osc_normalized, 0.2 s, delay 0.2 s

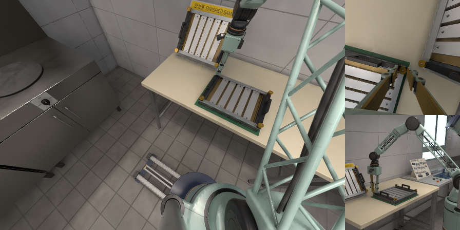R 811 203 79, 0 0 -100, 100 -5 0, 34. Base. Camera 42 236 634, 47 20 -86, 39 -92 0

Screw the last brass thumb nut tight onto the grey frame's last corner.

[0.000, 0.000, 0.000, 0.000, 0.000, 0.480, 0.61, 0.000, 0.000, 0.000]
